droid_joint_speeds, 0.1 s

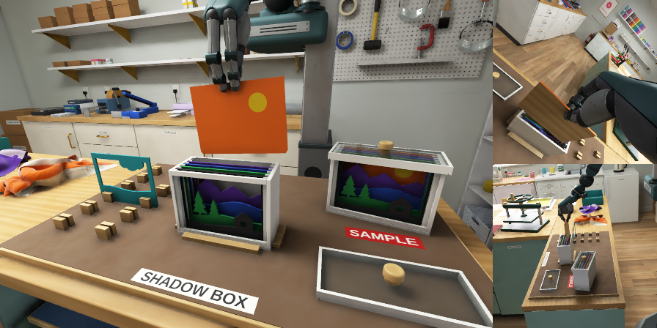R joints -93 49 97 -8 2, 10 635 259, -2 7 -100, -3 100 7, 0, tips 16 40 124, 22 53 125, 4 53 126. Torso joints 938. Base. Camera -122 981 263, 30 -89 -34, -95 -30 -3

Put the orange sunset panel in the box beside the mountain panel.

[0.06, 0.01, 0.06, -0.10, -0.14, 1.00, 0.000, 0.000, 0.000, 0.000, 0.000, 0.000, 0.000, 0.000, 0.000, 0.000, 0.000, 0.000, 0.00]
